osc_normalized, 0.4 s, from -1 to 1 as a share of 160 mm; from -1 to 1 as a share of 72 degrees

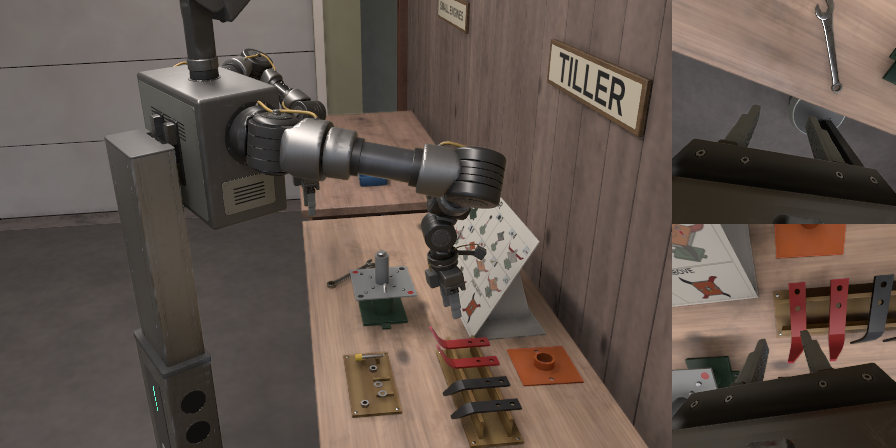R 455 -355 965, 17 -7 -98, -35 -94 1, 46. L 440 260 1021, 0 0 -100, -35 -94 0, 64. Base. Camera -485 -1333 1808, 49 77 -42, 83 -55 -4

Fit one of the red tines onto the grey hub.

[0.005, -0.185, -0.244, -0.002, -0.017, -0.087, 0.17, 0.000, 0.000, 0.000, 0.000, 0.000, 0.000, -0.17, 0.000, 0.000, 0.000]
